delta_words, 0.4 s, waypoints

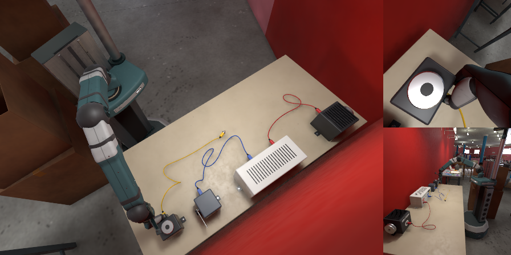R -217 986 31, 57 80 20, -70 60 -39, 0, tips 11 37 123, 15 60 126, 7 45 63. Base. Camera 1844, -9 90 43, 100 10 0

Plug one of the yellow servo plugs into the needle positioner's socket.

R down 1 away 3 cw 1 close 1t505514495i504480493m500500500 B500500500
